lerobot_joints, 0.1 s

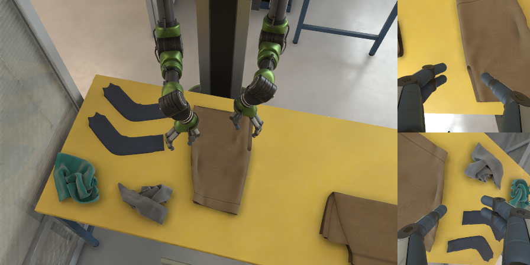R joints -11 20 93 25 -110 82, 601 -110 1039, 26 -22 -94, 39 -87 31, 58, tips 0 -38 146, 12 37 146, -12 37 146. L joints -8 4 111 30 -110 81, 507 135 1019, 28 13 -95, -38 -89 -23, 59, tips 0 39 145, 12 -37 146, -12 -37 146. Torso joints 767. Base. Camera 1232 66 2328, -47 -8 -88, -10 99 -3
{"right_j1.pos": -11.3, "right_j2.pos": 20.5, "right_j3.pos": 92.9, "right_j4.pos": 24.7, "right_j5.pos": -109.7, "right_j6.pos": 81.7, "right_grip.pos": 46, "right_thumb_x.pos": 0.0, "right_thumb_y.pos": -38.2, "right_thumb_z.pos": 145.7, "right_index_x.pos": 11.5, "right_index_y.pos": 37.3, "right_index_z.pos": 146.1, "right_middle_x.pos": -11.5, "right_middle_y.pos": 37.1, "right_middle_z.pos": 146.4, "left_j1.pos": -7.5, "left_j2.pos": 4.1, "left_j3.pos": 110.9, "left_j4.pos": 30.4, "left_j5.pos": -109.7, "left_j6.pos": 80.6, "left_grip.pos": 47, "left_thumb_x.pos": 0.0, "left_thumb_y.pos": 38.8, "left_thumb_z.pos": 145.3, "left_index_x.pos": 11.5, "left_index_y.pos": -37.4, "left_index_z.pos": 146.3, "left_middle_x.pos": -11.5, "left_middle_y.pos": -37.1, "left_middle_z.pos": 146.4, "t1.pos": 767.3, "forward.pos": 0.0, "left.pos": 0.0, "turn_left.pos": 0.0}

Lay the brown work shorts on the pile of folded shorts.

{"right_j1.pos": -11.8, "right_j2.pos": 20.4, "right_j3.pos": 91.7, "right_j4.pos": 24.0, "right_j5.pos": -111.0, "right_j6.pos": 73.9, "right_grip.pos": 47, "right_thumb_x.pos": 0.0, "right_thumb_y.pos": -38.5, "right_thumb_z.pos": 145.7, "right_index_x.pos": 11.5, "right_index_y.pos": 37.7, "right_index_z.pos": 146.2, "right_middle_x.pos": -11.5, "right_middle_y.pos": 37.4, "right_middle_z.pos": 146.4, "left_j1.pos": -7.8, "left_j2.pos": 5.0, "left_j3.pos": 108.3, "left_j4.pos": 26.8, "left_j5.pos": -110.9, "left_j6.pos": 69.1, "left_grip.pos": 47, "left_thumb_x.pos": 0.0, "left_thumb_y.pos": 39.1, "left_thumb_z.pos": 145.3, "left_index_x.pos": 11.5, "left_index_y.pos": -37.7, "left_index_z.pos": 146.3, "left_middle_x.pos": -11.5, "left_middle_y.pos": -37.5, "left_middle_z.pos": 146.4, "t1.pos": 767.3, "forward.pos": 0.0, "left.pos": 0.1, "turn_left.pos": 0.0}
